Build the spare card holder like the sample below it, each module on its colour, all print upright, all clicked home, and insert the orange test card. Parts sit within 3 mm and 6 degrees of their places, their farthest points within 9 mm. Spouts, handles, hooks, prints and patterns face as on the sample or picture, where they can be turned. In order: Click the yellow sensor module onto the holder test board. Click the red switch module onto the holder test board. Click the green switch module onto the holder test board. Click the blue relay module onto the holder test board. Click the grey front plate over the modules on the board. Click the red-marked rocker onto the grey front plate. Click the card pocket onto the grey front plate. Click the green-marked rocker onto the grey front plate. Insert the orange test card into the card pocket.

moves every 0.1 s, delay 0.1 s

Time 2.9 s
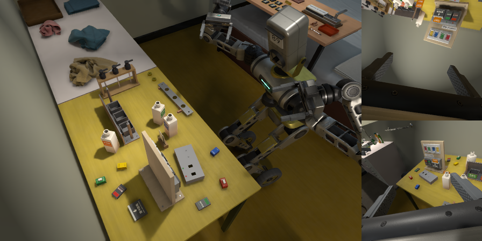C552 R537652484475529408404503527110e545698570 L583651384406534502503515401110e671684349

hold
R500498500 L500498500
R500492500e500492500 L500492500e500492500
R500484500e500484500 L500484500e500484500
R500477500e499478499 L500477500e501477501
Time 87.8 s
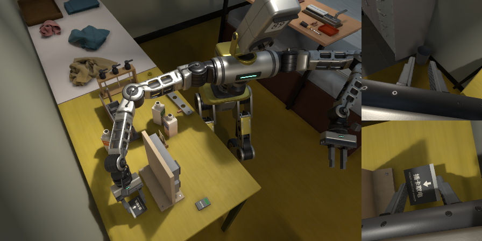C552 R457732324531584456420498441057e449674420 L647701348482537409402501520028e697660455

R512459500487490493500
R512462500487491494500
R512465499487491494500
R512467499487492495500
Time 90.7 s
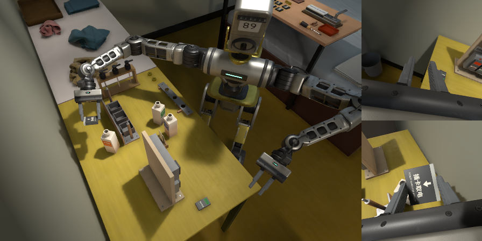C552 R400700409510556418405482476057e441674505 L560701326433537436431501572028e665660387

B500500436
B500500443
R501499499 B500500450
L501500500 B500500459
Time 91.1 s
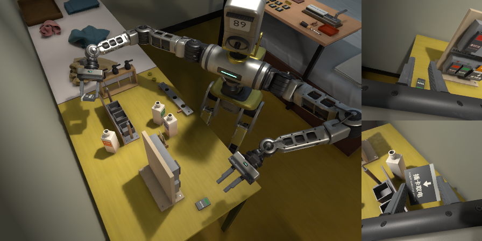C552 R390700445493556417402482496057e452674533 L530701331421537451447501585028e642660367

R500500499 B500500469
R500500499 B500500480
L501500500 B500500491
R500500498 L502500499
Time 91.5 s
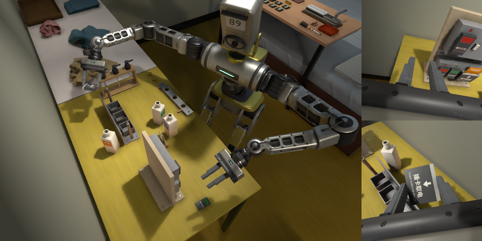C552 R389699457487556418402482503057e456674541 L521701334418537456453501588028e635660363

R500500498500499500500
hold
hold
hold
R506498496498498503500 L499502502500497497540
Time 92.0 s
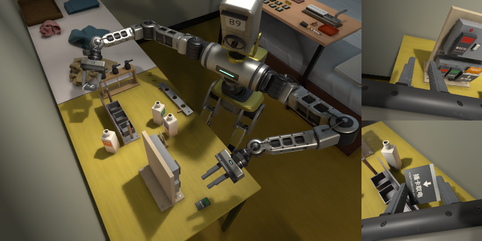C552 R389699456488556418402482502057e456673540 L521701333418537456453501588028e635660363

R512495491496496507500 L497504505500494493540e489495496
R517494488493495510500 L496505508501493489540e483494494
R520493486492494511500 L495506509502494486520e478489494
R522493484491494513500 L494506510502497483500e475482496
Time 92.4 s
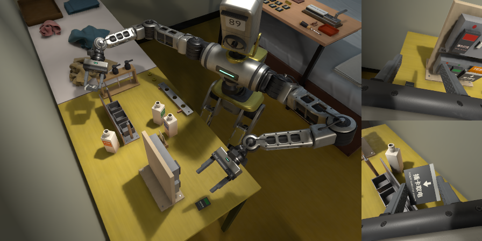C552 R394697452487548413404471498057e459674545 L520702336427547450446506584086e628657361

R523493481491494514500 L494506509502500482500e475482498
R526492479491494514500 L494506508502504482500e478484499
R529490477491495515500 L494506506502508483500e479483501
R531491475491496515500 L494506504502510485500
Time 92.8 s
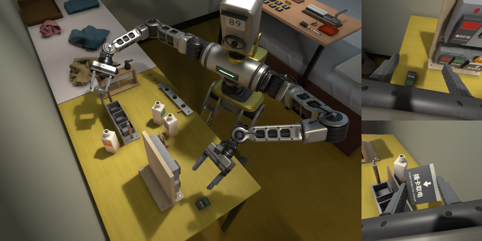C552 R405694443486533407413451495057e462675548 L517705339441566453452517586086e618649361

R533491472492496515500 L496506502502512486500
R535492470492497515500 L497506500502513487500
R536493470493498514500 L498506499501514488500
R529495476495499510500 L499506498500511491500
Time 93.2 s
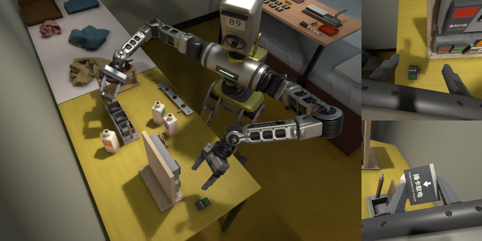C552 R420690431485518403427432499057e462676548 L516708340449579465472523593086e613646361

R521496483496499507500 L500505498500508494500
R516497486497500506500 L500504499501507495500
R516497486497500506500 L500503499500507495500
R515498486498500506500 L500503499500506496500
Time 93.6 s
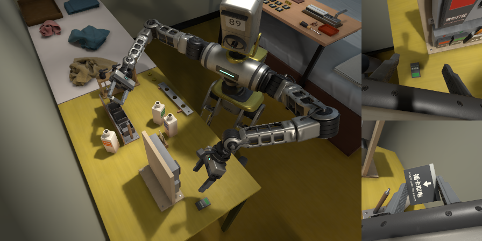C552 R429689423484511402435424502057e459676545 L516710339453584472487524596086e611646361

R513498489498500505500e496505494 L500503499500505497500e499500499
R511500491499500503500e497503495 L501503499500504497500
R511499491498500503500 L501502499500504497500
R510500491499500504500 L500502498500504497500
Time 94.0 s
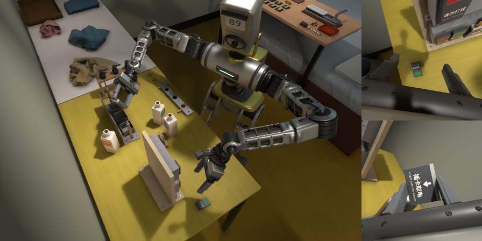C552 R434688419483508402440420504057e458677543 L516711339455586476496525597086e610647360

R509500492498500504500 L500502498500504497500
R509499492498500503500 L500503499500504498500
R510499491498500503500 L500502499500504498500
R517499486498501505500 L501504498500507496500
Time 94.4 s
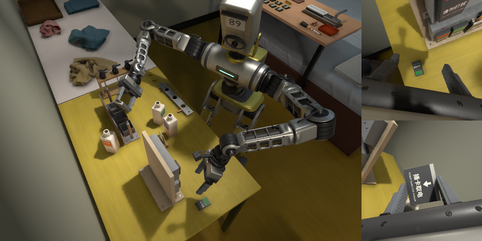C552 R438688415482505402444417506057e455673539 L516712338457588479503525597086e609648360

R528499476498502509500 L502508497500512493500
R536500469498503511500e480478454 L503511495500515491500
R539502467498503511500e481487446 L503511494500516491500
R540504469498504511500e483494442 L503511495500516491500
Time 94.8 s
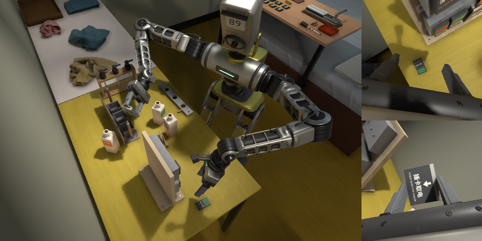C552 R451688404479499402456411510057e447664521 L517715337464592486523523594086e605651359

R540503469499505512500e488493433 L504511495499517491500
R539504470500506511500 L504511495499517492500
R539506471501507511500 L504512495500517492500
R539508472502508511500 L504512496500517491500
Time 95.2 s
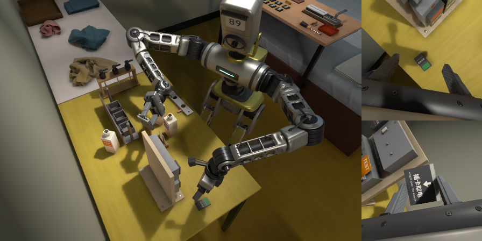C552 R468690391472494404473405514057e444662491 L518720334473596494549519585086e600654358

R538509473504509511500 L504511496499517491500
R535510476506510511500 L505511496499516492500
R531510479507510510500 L505512496499516492500e485503501
R523510481507509508500 L505513496500517491500
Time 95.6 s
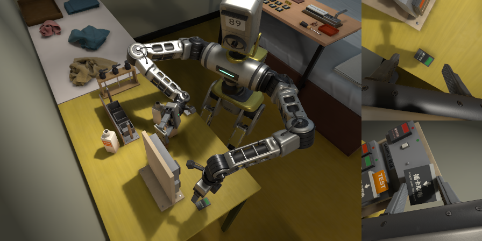C552 R484694379460496409491401509057e454664461 L520725333485599498570512570086e594657358

R514510483507508506500 L504512496500516492500
R504507485506506504500 L504514496500514493500
R494503488503503502500 L504515496499513494500
R490500492 L503516497499509495500
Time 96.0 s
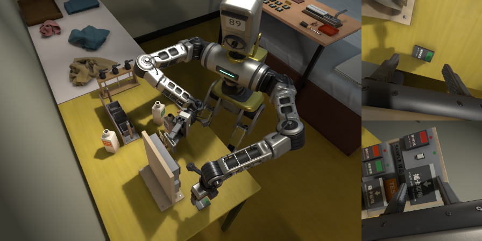C552 R489698372450500413500400500057e460665452 L522731331496600501585503552086e588661358

R494500496 L501518499499504497500
R499500499500500500500 L501515500
R500500500 L501507500500500500500
hold
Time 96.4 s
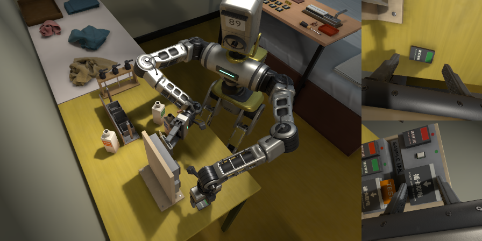C552 R486698371450500414500400500057e460665453 L523738330500600500589500546086e587664358

hold
hold
R497500498
R494500496
R493500496
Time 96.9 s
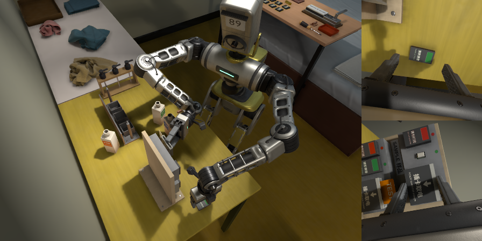C552 R486698370450500413500400500057e459664453 L523738331500600500589500546086e587663358

R494500497
R495500497
R495500497
R494500495
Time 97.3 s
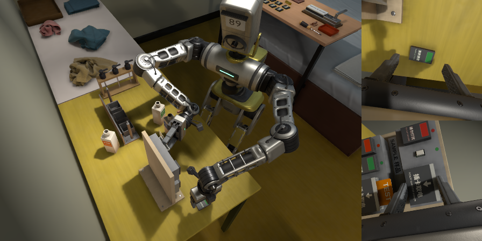C552 R483698369450500413500400500057e459664454 L523738331500600500589500546086e587663358

R491500492 L500501500
R488500489 L499508499
R485500486 L499516498
R484500486 L499521498
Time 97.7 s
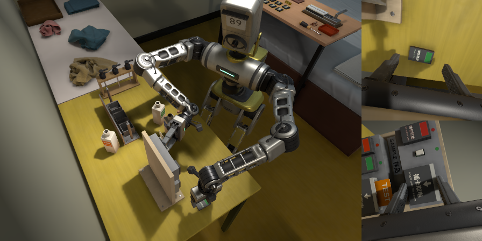C552 R483698368450500413500400500057e459664454 L523739331500600500589500546086e586665358

R486500486 L499522498e495507500
R490500491 L498520498
R495500495 L498516498500500499481
R498500498 L500510499
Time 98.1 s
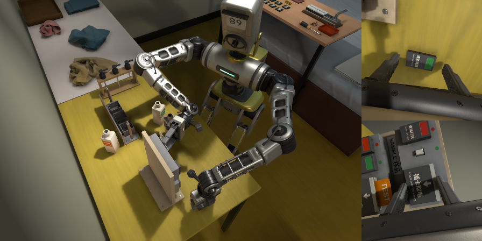C552 R483698368450500413500400500057e459664454 L523747331500600500589500547086e584668358

R501500500 L500504499
R501500500 L500502500
hold
L500500500
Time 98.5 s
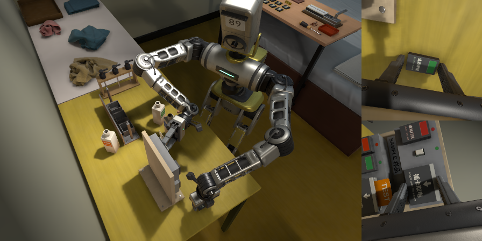C552 R483698368450500413500400500057e459664454 L523749330501600500589499546067e584669358

L500499500500500500460
L500500500500500500460
L500500500500500500460
L500500500500500500490
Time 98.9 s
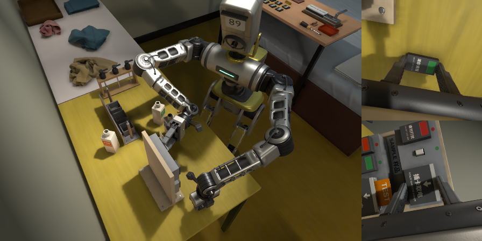C552 R483698368450500413500400500057e459664454 L523749330501600500589499546057e584669358

L500500500500500500490
L500500500500500500490
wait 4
R499500500500500500500
R497500499500500500510
R497500498
hold
hold
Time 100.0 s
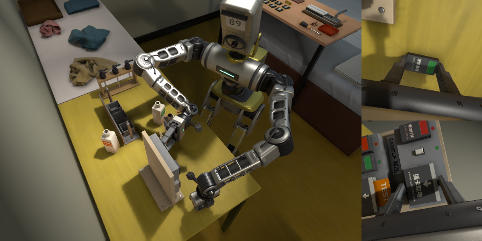C552 R482698368450500413500400500067e459664454 L523749330501600500589499546057e584669358

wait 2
R510500506 L500488500500501501500
R519500513500499500500 L500476500500502501500
R520498515498494496500 L500474501497507501500
R514496514496489492500 L499481502495513502500
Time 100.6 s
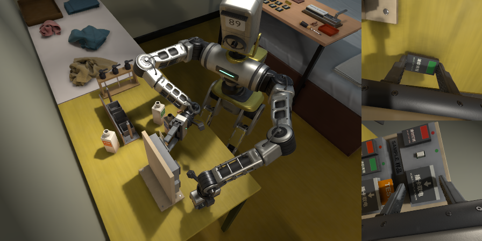C552 R488697372452500412499400500067e459665454 L523743330500600499590501544057e587665358

R508495512496486490500 L498486502494516502500
R505495509496485490460e483495528 L498489502494517502500e508489500
R503495508496484490460e484495531 L498491503493517502500e508488500
R502496508497484490462 L498492502493517502500
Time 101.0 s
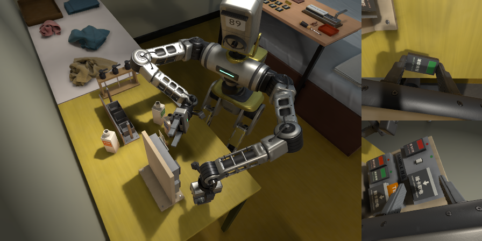C552 R491695376471500404484401505047e452663466 L522737331496599490598506521057e591660357

R500496508498484490500 L498493503493517502500
R498496507499484491500 L498493503493517501500
R497495507500483491500 L497493503492517501500
R496495508501482491500 L496493503492517501500
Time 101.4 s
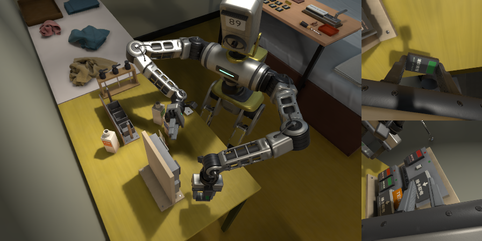C552 R491694380495500400469405502024e446663482 L521734333490598481599510494057e595658357

R493495508503483491500 L496493504492517501500
R491496507504483492500 L496493504492516500500e505491502
R489498507506483493500 L496492504492516500500
R486501507509484494500 L496492505492516500500
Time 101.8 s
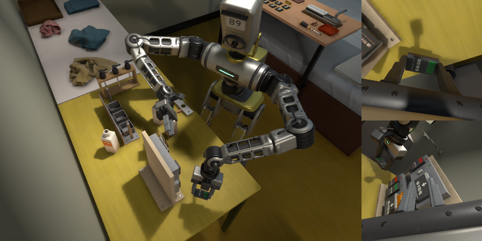C552 R488691382517502402459409491024e444666495 L520731334484595474595509471057e597656358

R483502507513487496500 L496493505491516500500
R481505507516489497500 L495493505491516500500
R483506507517492498500 L495492505491516500500
R486507507518495498500 L495492505491516500500
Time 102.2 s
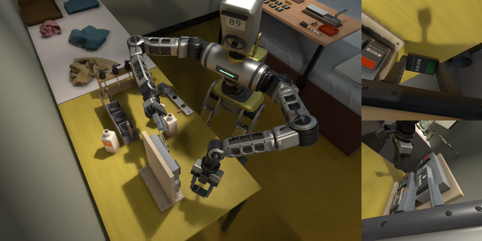C552 R480693386538520410457418463024e443676506 L517727336475591466584502446057e599653358

R489507507519498499500 L495492506490516500500
R491509507519501500500 L494491506490516499500e502493502
R492509508519503501500 L494491506489515499500e501491503
R494509508519504501500 L494492506489515499500
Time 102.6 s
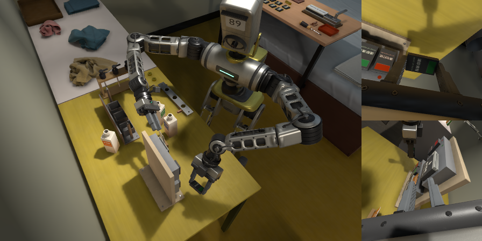C552 R475696389540541418457430443024e443669505 L515724338468586460570493429057e601651359

R496509508518506501500 L494492507489515499500
R497508508516507501500 L494492506490514500500
R498505506510504501500 L496494504494508500500e504502499
R499502502504501501500 L499498501498503500500
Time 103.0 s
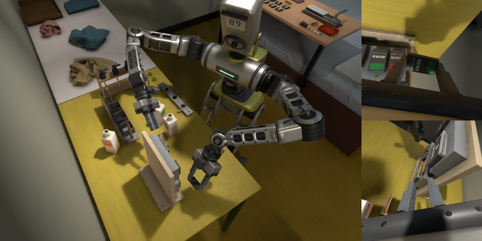C552 R473700393533563430452448430024e445660502 L513720341458578454552479417057e602649359

hold
hold
R500503504507504500500 L498496503495505499500
R500507508514507500500 L495492506490511499500
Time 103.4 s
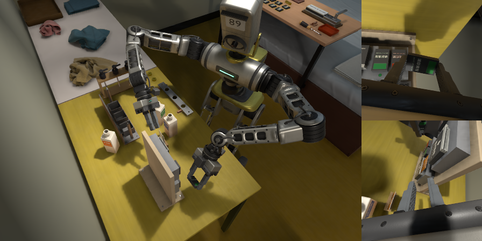C552 R473700393532566432451449429024e445659502 L512720342457578454550478416057e602649359

R501507510517509501500 L494490508487514499500
R500508510517510501500 L494491508487514500500
R501507510516510501500 L494491508487514500500
R501507510516510501500 L494490507487513499500
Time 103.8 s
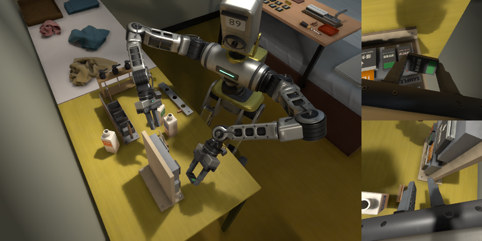C552 R473703397523581446441467426024e447652497 L510716345448569450532461414057e603648360

R502507510516511501500 L494490508487512499500
R503507510515511501500e508482485 L494490508486512500500e504507497
R503507510515511501500 L495490508485512500500e505510496
R503507510515512501500 L495490508485511500500
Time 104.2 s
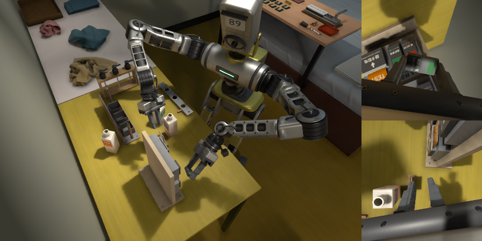C552 R474706402514592463430483431024e450644490 L507711348439559447516443419057e604649359

R503508510514512501500 L494490508485511500500
R504508510513511501500 L494490508485511500500
R505509509512510500500 L495490508485510500500
R504510507510509500500 L496491508484509501500
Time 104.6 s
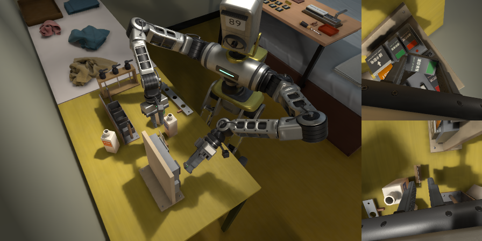C552 R475710406508598481419496442024e453641484 L505707352430546446503426433057e604649359

R503514504506505500500 L495491507483509501500
R503516501502502500500 L495491507483508501500
R501511500 L495491507484507501500
L495491507483507501500
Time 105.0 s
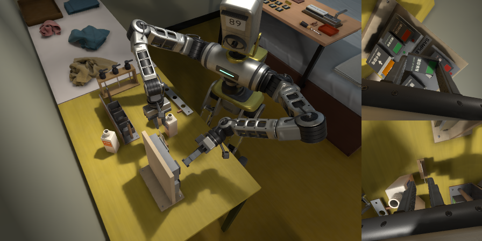C552 R477716407507599488415500448024e453642481 L503703355423531445497411454057e602650359

R500500500 L496491507482506502500e499511496
L496491506483505503500e500515495
L495491504483504503500e496511497
L493492503483504503500e491505499
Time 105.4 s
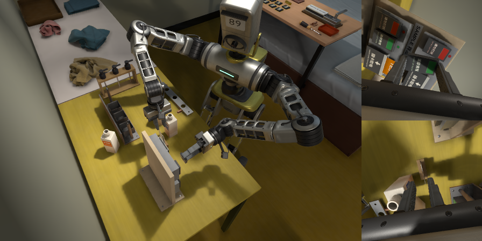C552 R477716407507599488415500447024e453642481 L501699358418517446497403475057e602654358

L492493502485503502500e489503500
L490494499488501502500
L487497496493501501500
L486499493
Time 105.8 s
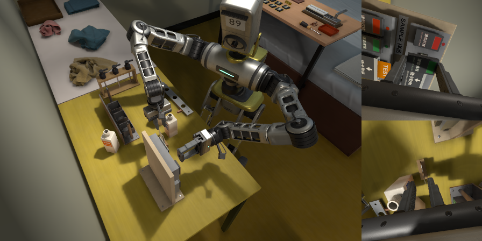C552 R477716407507599488415500447024e453642481 L497696358415501447500400499057e596656358

L491499494
L497500498500500500500
hold
hold
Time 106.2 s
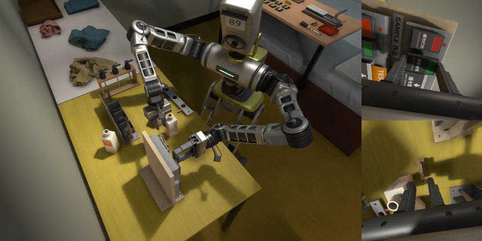C552 R477716407507599488415500447024e453642481 L494696356415500448500400500057e594656358

L497500498
L495500496
L494500496499500501500
L494500496
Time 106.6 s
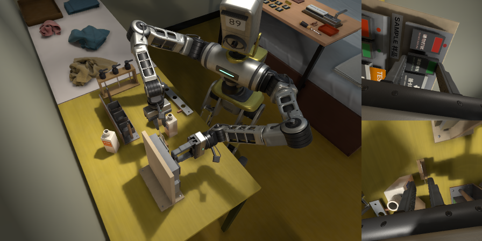C552 R477716407507599488415500447024e453642481 L492696355415499448500400500057e593656358

L495500497500500500500
L495499497
L493499495
R500501500 L491500494
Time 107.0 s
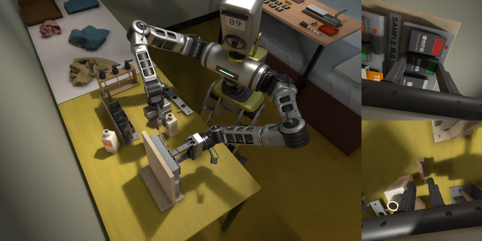C552 R477716407507599488415500447024e453642481 L490695354415499448500400501057e592657358

R500508498 L487500492
R500516497501500500500 L484500489
R499520496
R498521495
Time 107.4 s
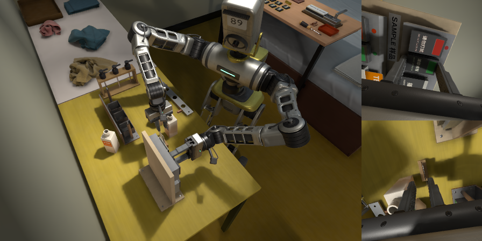C552 R478720407507599488415499447024e453644478 L490695354415499448500400500057e591657358

R499520496 L491500493
R499515497500500500486 L496500497
R499510499 L499500499
R499504499 L501500501
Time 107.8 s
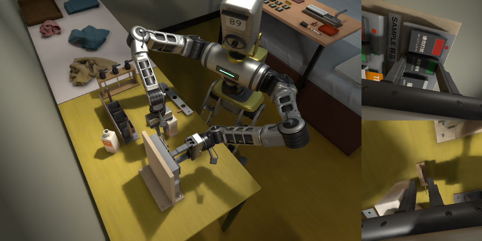C552 R477727406507599489415500448010e452646476 L490695354415499448500400500057e592657358

L501500501
R500500499 L502500501
R501500500500500500490
hold
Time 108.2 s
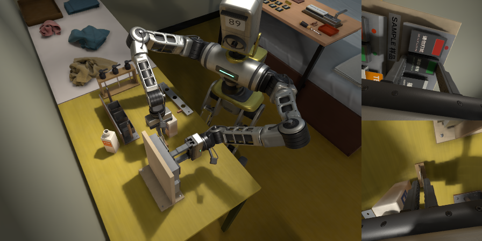C552 R477727406507599489415500448000e452646476 L490695354415499448500400501057e592657358

L502500501
hold
L502500501
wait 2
L500500500
L498500499500500500510
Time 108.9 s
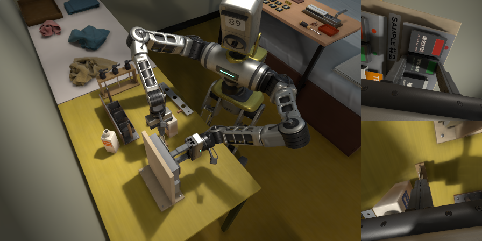C552 R477727406507599489415500447000e452646476 L490695354415499448500400501057e592657358

hold
L498500499
hold
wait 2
R499489500e502493503 L507500505
